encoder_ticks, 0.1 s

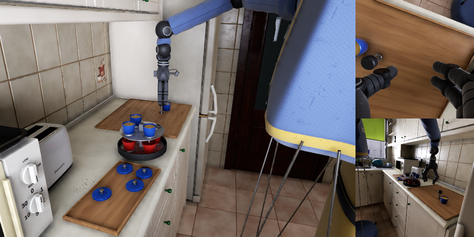R joints 103 53 -125 101 -65 3 20, 733 -431 1038, 0 1 -100, -45 89 1, 64, tips 0 -44 177, 15 42 178, -15 42 178. Torso joints 910. Base. Camera 156 759 1462, 35 -86 -38, -92 -39 4
3224,2656,629,3201,1307,2084,2271,64,0,-44,177,15,42,178,-15,42,178,910,0,0,2048

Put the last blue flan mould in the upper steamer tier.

3216,2677,625,3144,1312,2092,2114,64,0,-43,177,15,42,178,-15,42,178,912,0,0,2048
